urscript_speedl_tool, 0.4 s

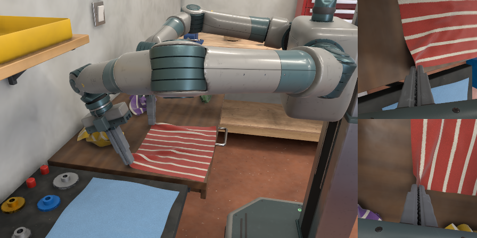R -99 497 980, 1 100 0, -20 0 -98, 2. L -147 492 718, 37 92 -8, 90 -38 -19, 2. Base. Camera 1333, 0 45 89, 100 -1 0

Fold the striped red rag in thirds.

speedl(in_tool([-0.019, 0.000, 0.008, 0.00, 0.00, 0.00]), a=5) # right
rq_move(255) # right
speedl(in_tool([0.001, -0.021, 0.000, -0.06, 0.00, 0.00]), a=5) # left
rq_move(255) # left
set_base([0.000, 0.000, 0.000])
